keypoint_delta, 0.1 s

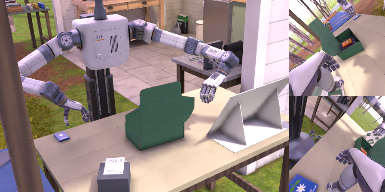R -379 788 1529, 1 100 0, 85 0 53, 74, tips 15 2 124, 21 91 125, 4 91 126, -13 92 121, -27 92 108. L 281 726 1586, -11 99 -8, 80 14 58, 36, tips 15 -22 124, 21 -72 125, 4 -73 125, -13 -73 122, -27 -75 109. Base. Camera 880, -2 40 92, 100 5 0

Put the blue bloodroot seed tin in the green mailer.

R446509502501499503493501499t500500500i500500500m500500500r500500500l500502500 L500500500497499498504501503t499500500i500501500r500500500l500500500 B500500500
